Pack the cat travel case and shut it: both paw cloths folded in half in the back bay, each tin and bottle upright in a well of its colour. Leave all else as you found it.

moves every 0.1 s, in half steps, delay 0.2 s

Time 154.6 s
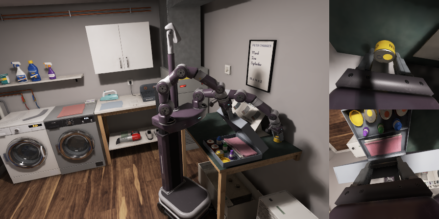C522 R603647556531595507476500597070e524562565 L711715583533594508476500597055e637625601

L467432500499490498500
L448418501499482498500
L437412503499478498500
L433412504497476495500
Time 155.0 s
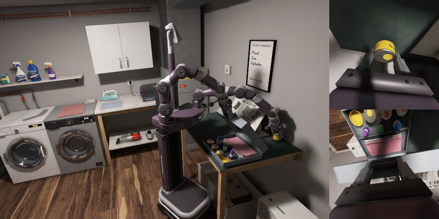C522 R603647556531595507476500597070e523562565 L708708583534594508474501596055e635613601

L432414507497474495500
L430414515497474497500
L428418523497476497500
L428422531497476497500
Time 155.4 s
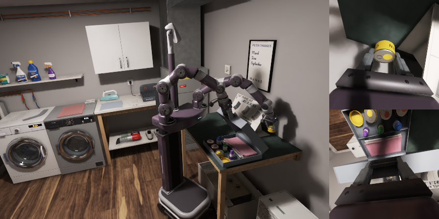C522 R602647556531595507476500597070e524562565 L697691583536592511460504592055e626591601

L428426539496476499500
L427430545498476500500
L427434552498478500500
R501498502500500500500 L427438558498478500500
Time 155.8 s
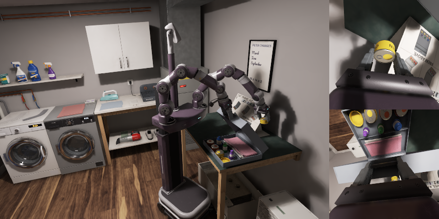C522 R602647556530595507476500597070e524562565 L680672589537592515443509582055e613573606

R519488507500500498500 L430442563498478500500
R540474512501500496500 L429446567498478500500
R564464516502500490500 L427450568498478501500
R578460520503500488500 L423456569498476501500
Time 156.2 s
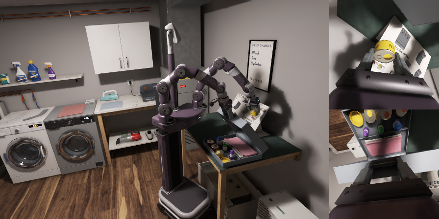C522 R603646556529595507476500597070e525563565 L665659601535592519431512572055e598560615

R583464521504500484500 L419464568498474501500
R587468522504500483500 L417474568497474503500
R585474522505500481500 L413490565499470506500
R587476522505500481500 L412510562500468508500
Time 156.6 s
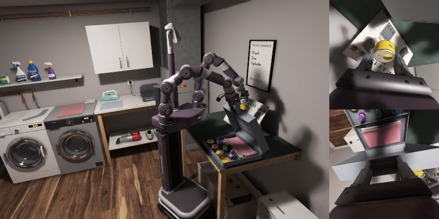C522 R618638560534594508476500597070e533565565 L649650615533592522420514559055e581552625

R589480523505500481500 L415536551502468509500
R589484523505500481500 L419558535501472511500
R589488523505500479500 L430576517502478509500
R592490521506502477500 L438586501502484509500
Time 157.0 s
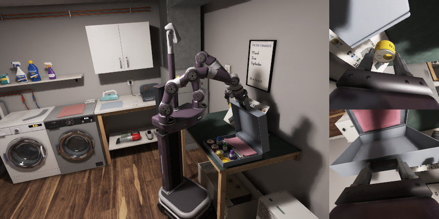C522 R634633564543590510476500597070e543570566 L633650626525593526410512542055e569551631

R592494521506500477500 L448590487504492509500
R589498523506500477500 L455590480502496509500
R584502519505500479500 L465582477500498506500
R570504516505500481500 L474566479501500504500
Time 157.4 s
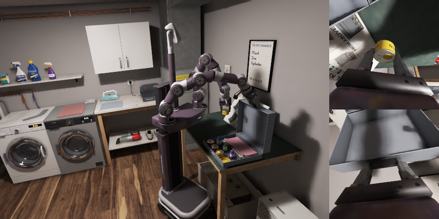C522 R655632569555583513476500597070e554580567 L617670628514594532404504529055e578555626

R545500511504500484500 L483540487
R519494505 L489516493
hold
L498498500
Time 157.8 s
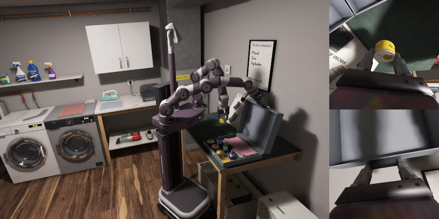C522 R669634572562577515476500597070e563591568 L612684625510594533404500528055e587564618

R500490502501500494500
hold
hold
R498490500
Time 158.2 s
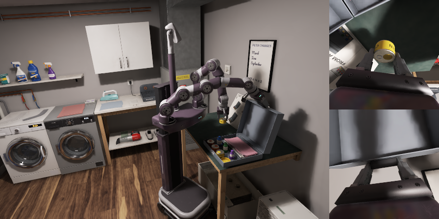C522 R670635573564576515476500597070e564592568 L612685624510594533404500528055e587565618

hold
L494498499
hold
hold
hold
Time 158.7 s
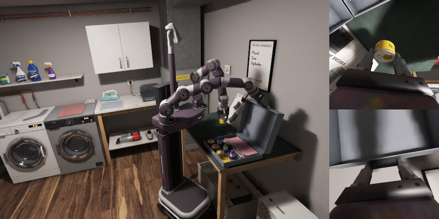C522 R670634573564575515477500597070e564592568 L612685624510594533404500528055e587565617

hold
hold
hold
R496492501500500500524
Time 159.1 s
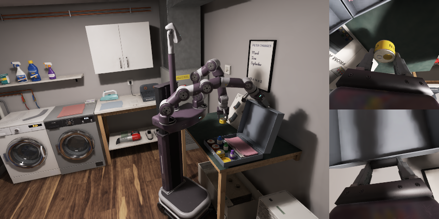C522 R670634573565575516476500597070e564592568 L611685624510594533404500528055e587565617

hold
hold
hold
R486490497
